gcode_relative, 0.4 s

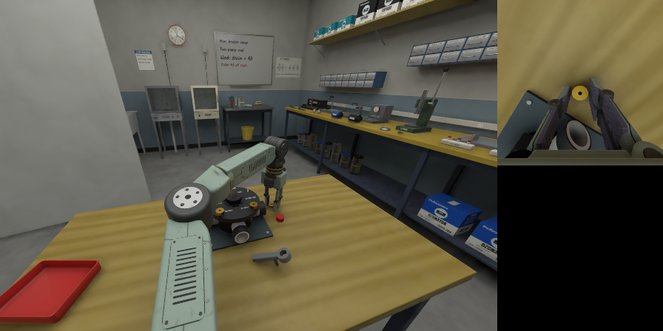R 713 -398 21, 0 0 -100, -90 -44 0, 32. Base. Camera 238 -43 469, 80 -42 -43, -46 -89 0

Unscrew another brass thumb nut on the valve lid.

G91 G1 X-0.1 Y-0.3 Z4.8 A0.0 B0.0 C0.0 S39.5
